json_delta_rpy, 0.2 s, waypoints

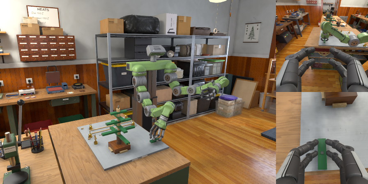R 607 -382 63, -2 -49 -87, -100 4 0, 17, tips 18 -16 147, 18 16 147, -18 19 148, -18 -19 148. L 633 99 320, 2 -92 -39, -100 -3 0, 38, tips 18 27 147, 18 -27 147, -18 -27 147, -18 27 147. Base. Camera 1635 -1133 749, -83 49 -25, 51 86 0

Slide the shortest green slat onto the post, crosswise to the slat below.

{"right": {"position": {"x": 8.7, "y": 4.1, "z": 30.9}, "rotation": {"roll": 2.3, "pitch": -2.7, "yaw": -7.8}, "thumb": {"thumb_x": 0.0, "thumb_y": 0.1, "thumb_z": 0.0}, "index": {"index_x": 0.0, "index_y": 0.6, "index_z": 0.0}, "middle": {"middle_x": 0.0, "middle_y": -9.4, "middle_z": -3.1}, "ring": {"ring_x": 0.0, "ring_y": 8.5, "ring_z": -3.0}}, "left": {"position": {"x": -0.9, "y": 0.5, "z": 0.4}, "thumb": {"thumb_x": 0.0, "thumb_y": -0.5, "thumb_z": 0.1}, "index": {"index_x": 0.0, "index_y": -0.1, "index_z": 0.0}, "middle": {"middle_x": 0.0, "middle_y": -0.1, "middle_z": 0.0}, "ring": {"ring_x": 0.0, "ring_y": -0.6, "ring_z": 0.1}}, "base": {"forward": -0.1, "left": 0.1, "turn_left": 0.0}}
